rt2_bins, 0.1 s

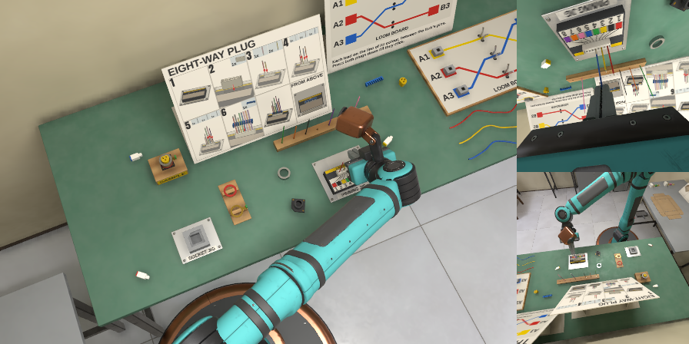R 483 -343 133, 66 18 -73, -26 97 0, 1. Camera -30 -27 1392, 37 -5 -93, -14 -99 0

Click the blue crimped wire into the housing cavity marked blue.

0 128 128 126 128 128 128 255
